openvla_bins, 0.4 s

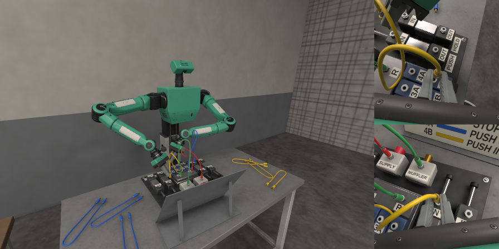R -112 300 1064, 55 83 -4, -45 26 -86, 13. L -116 249 1216, -46 86 -21, -70 -21 68, 13. Base. Camera 706, 1 -96 -29

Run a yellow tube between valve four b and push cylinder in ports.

128 140 133 128 128 128 1 130 142 133 128 128 128 0 128 128 128
